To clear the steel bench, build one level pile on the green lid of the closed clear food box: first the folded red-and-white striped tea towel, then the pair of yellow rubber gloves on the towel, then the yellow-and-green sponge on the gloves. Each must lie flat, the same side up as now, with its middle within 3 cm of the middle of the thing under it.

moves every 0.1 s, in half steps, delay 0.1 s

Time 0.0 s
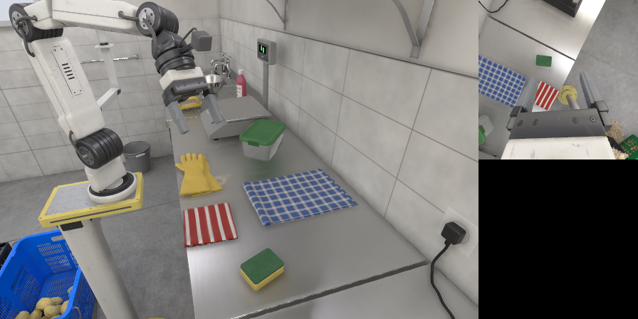C531 R483550361537581455434489426068

hold
R504508504502506498500
R512520512504514494500
R520534522504522490500
R524542530506528488500
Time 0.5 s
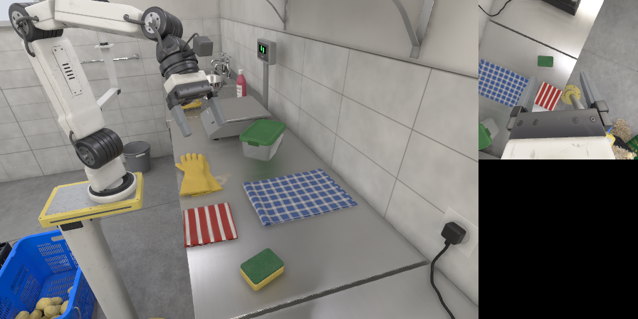C531 R485553362536581454428493431068

R524546534506530486500
R522548534506530484500
R518546536506530482500
R516546536508530482500
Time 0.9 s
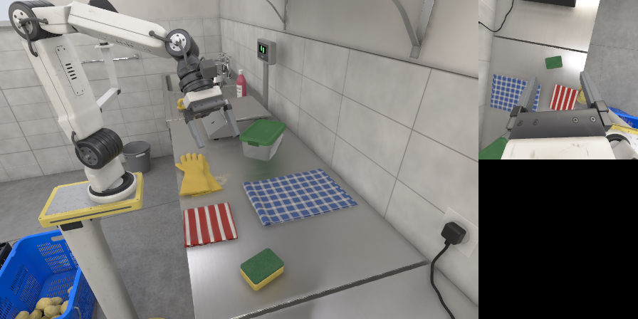C531 R490562369534579449415503448068

R514548538508530482500
R514548538506530480500
R512548538506530480500
R510548538508530480500
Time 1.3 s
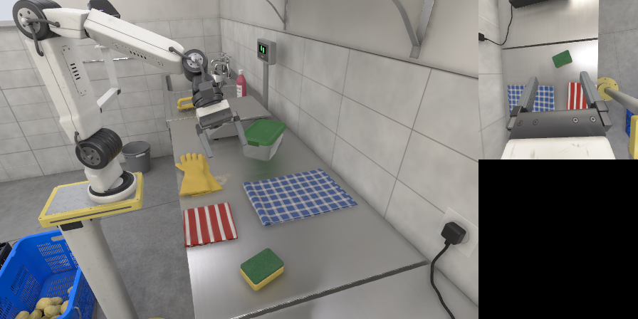C531 R493572378534577446407518467068

R510550538508530480500
R510550538506530480500
R508550538506530480500
R506550538508530478500
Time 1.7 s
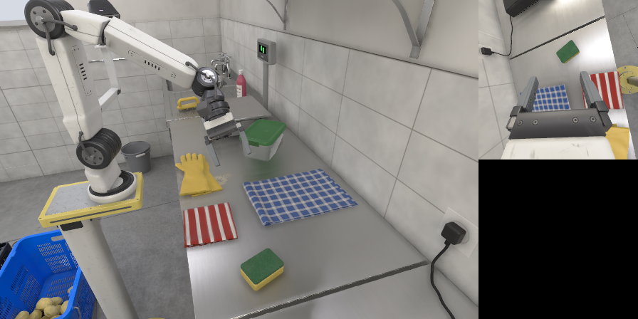C531 R495583386532575442406532489068

R506552540508530478500
R508552540506530478500
R506554540506530476500
R506556540508530476500
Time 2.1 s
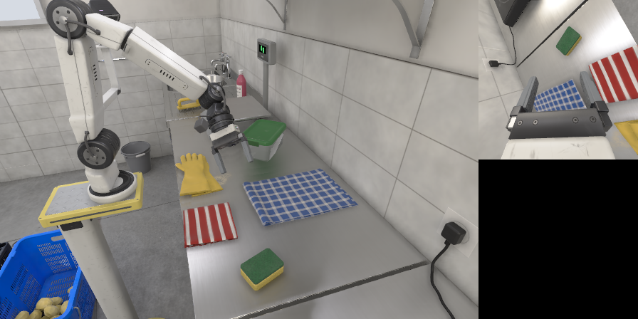C531 R496594394531572438412547511068

R504556540508530476500
R504556540508532474500
R504558542508532474500
R504560542506530472500
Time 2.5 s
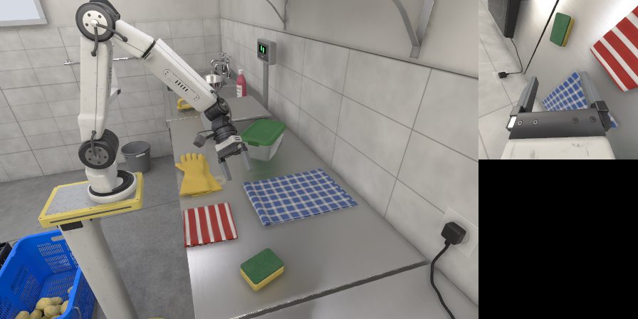C531 R497606403530570435427561532068

R502562540506530472500
R500562538508532472500
R500562536508532470500
R500564534506532470500
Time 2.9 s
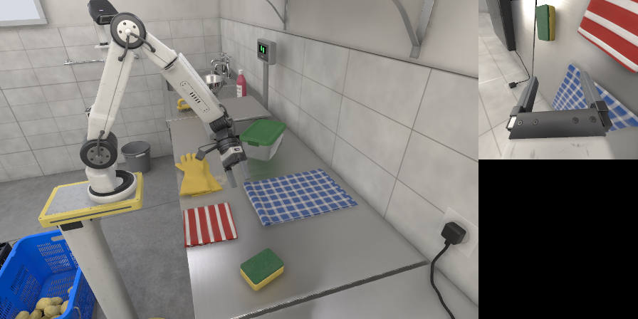C531 R498619411529567432450571549068

R500558530506528472500
R500548522506524476500
R500532514504516484500
hold
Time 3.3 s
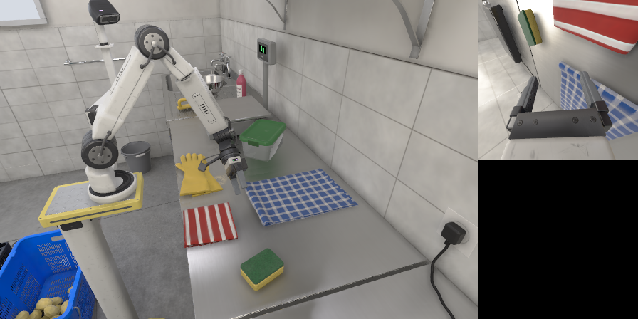C531 R498630417528564429474577559068

hold
R500500500
hold
R498512498
R496528496
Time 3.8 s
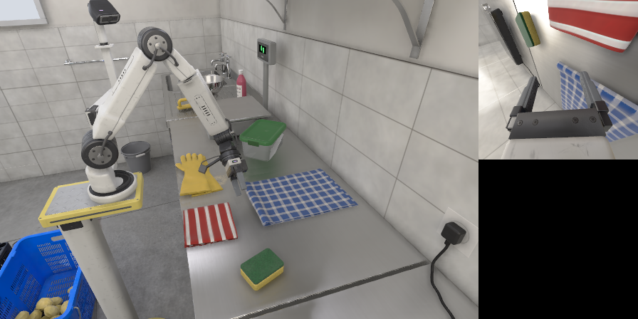C531 R498632417528564429476577560068

R494540494500502500500
R490544494
R482536492
R472522490
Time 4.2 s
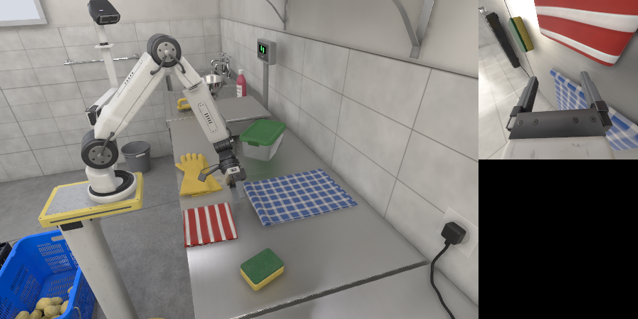C531 R496640416527564428477577560068

R464510490
R460502490
R456500488
R456500488
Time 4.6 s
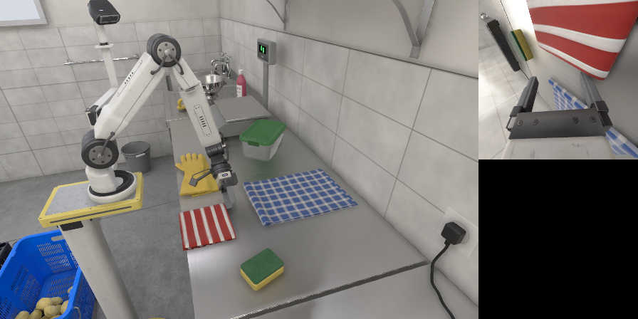C531 R488642414527564428477577560068

R460500488
R464500490
R474500492
hold
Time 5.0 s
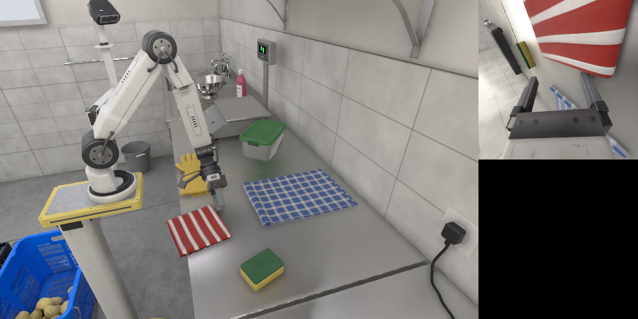C531 R480642411527564428477577560068

hold
R500498500
R502488502502502502500
R502476504506506506500
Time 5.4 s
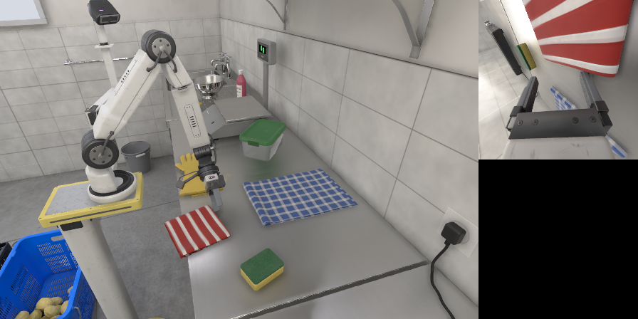C531 R479641411527564428477577560068

R494476510514512512500
R484482514524516520500
R472488516530520524500
R462494518532524526500
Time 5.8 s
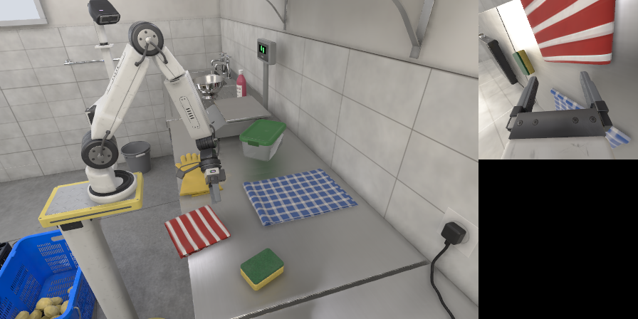C531 R477637413513575436475565571068

R448496520532528524500
R436496522528530520500
R422496524514530512500
R414496526498530504500
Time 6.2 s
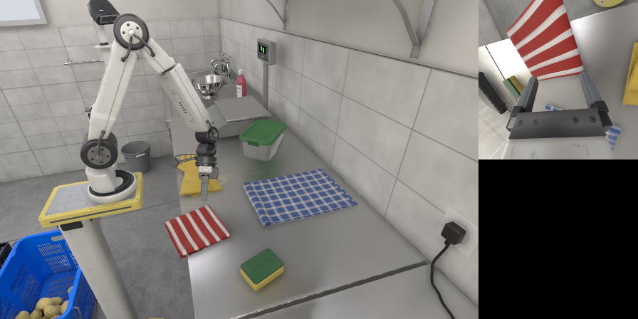C531 R465636418489587453483545587068

R418498524482524492500
R428500518470518486500
R440504512464510480500
R446506508462504478500
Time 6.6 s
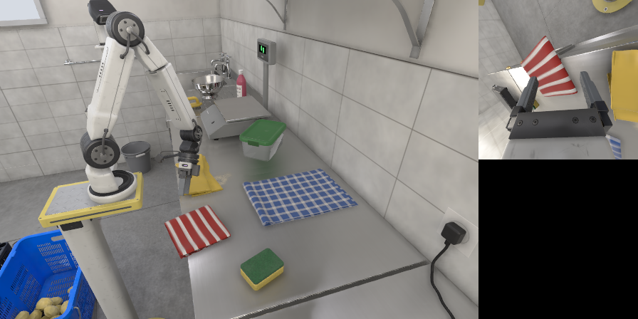C531 R449635422486580442500558581068

R450512504462498476500
R456518498462492474500
R464524490462484474500
R472528482464478476500
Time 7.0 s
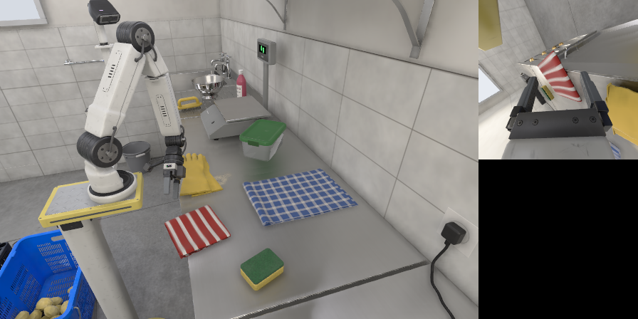C531 R439638422502562422510578562068

R482530474464472482500
R492532470466466486500
R500530470466462490500
R508526474466462494500
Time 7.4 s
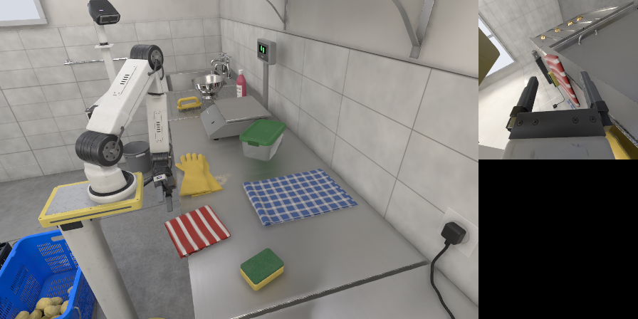C531 R435645417528538412509590542068

R516524480466462500500
R522522486466464502500
R524518492470468502500
R520514496476474502500
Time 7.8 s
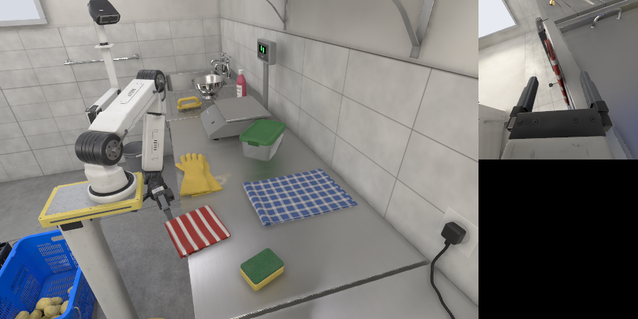C531 R439650413552515416502598519068

R512508500486486502500
hold
hold
hold
R506498482
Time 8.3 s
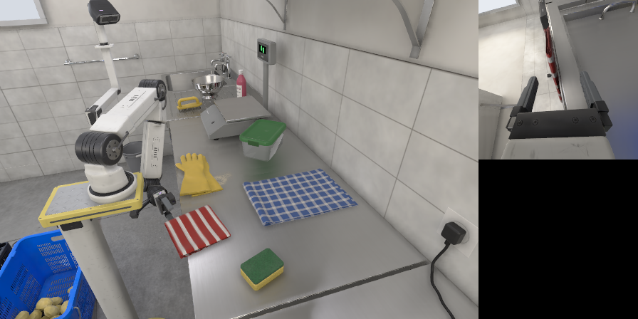C531 R441651413559509420499599511068

R514498464
R520498452498500500500
R522498450498500500460
R518498454500500500460
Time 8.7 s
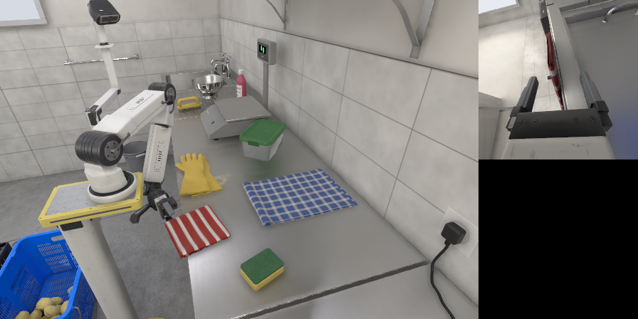C531 R445651405559508420499600510068

R514496462502500500460
R508492478500500500462
R504490494
R504492500
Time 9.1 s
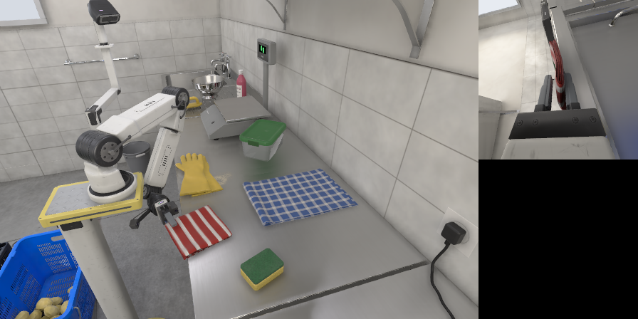C531 R447649399559508420500600510018

R502492500
R500494500
hold
hold
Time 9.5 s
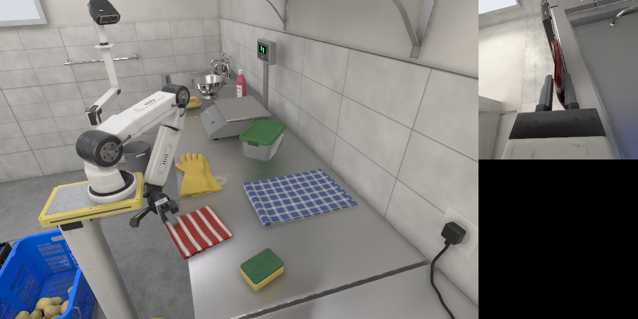C531 R447648399559509420499599510016

R502484514496500496500
R506468528494500492500
R514456538492500490500
R520446542492500490500
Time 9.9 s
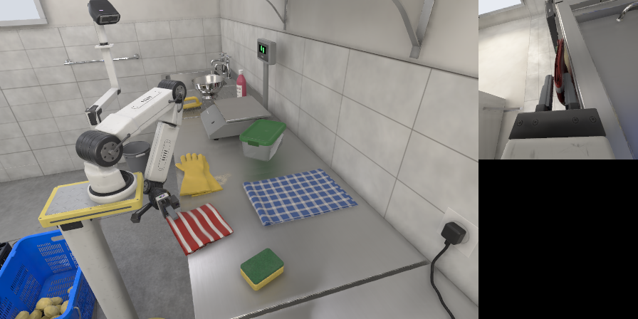C531 R448644402559504420503600508016

R532444544494500492500
R542446544496498494500
R550450544498496496500
R554450546498494498500
